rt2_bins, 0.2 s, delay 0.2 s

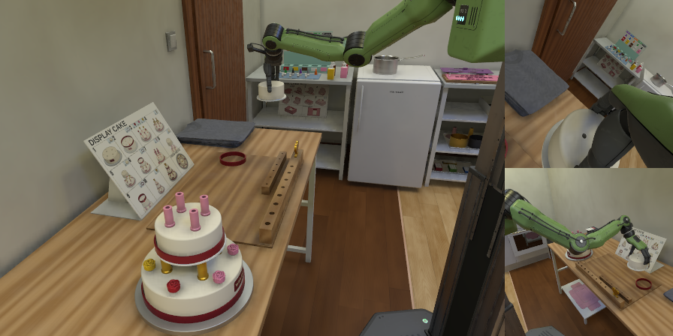R 487 -607 319, 0 -1 -100, -14 -99 1, 96, tips 15 -11 123, 20 103 125, 4 99 126, -12 97 121. Base. Camera 667 836 676, -6 -90 -44, -100 8 -3

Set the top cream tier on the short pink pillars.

0 128 129 128 128 128 128 36 128 128 128 128 128 128 128 128 128 128 128 128 128 128 139
